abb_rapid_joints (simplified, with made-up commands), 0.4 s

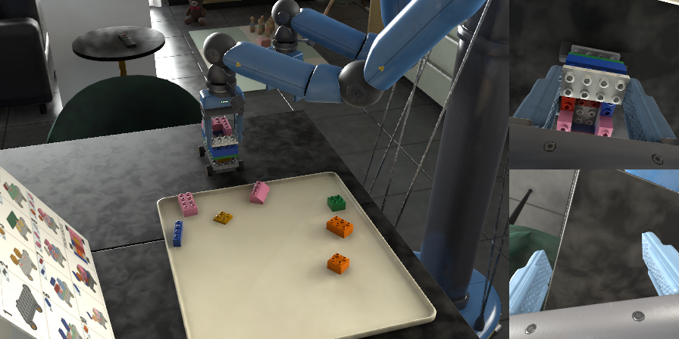R joints 29 -19 130 0 -111 -59, 283 -328 839, 1 -1 -100, -50 87 -1, 94. L joints -35 29 74 0 -103 -53, 509 -89 849, 0 0 -100, 100 2 0, 63. Torso joints 673. Base. Camera 747 1131 1542, -21 -82 -53, -97 26 -1
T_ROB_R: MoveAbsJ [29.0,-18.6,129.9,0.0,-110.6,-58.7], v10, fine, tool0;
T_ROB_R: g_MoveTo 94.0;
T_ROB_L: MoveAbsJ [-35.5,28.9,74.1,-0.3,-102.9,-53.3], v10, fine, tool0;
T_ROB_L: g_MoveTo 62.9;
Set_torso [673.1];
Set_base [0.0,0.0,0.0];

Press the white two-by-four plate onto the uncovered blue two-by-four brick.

T_ROB_L: MoveAbsJ [-35.5,28.8,73.8,-0.2,-102.5,-53.6], v10, fine, tool0;
T_ROB_L: g_MoveTo 53.1;
Set_base [0.1,0.0,0.0];
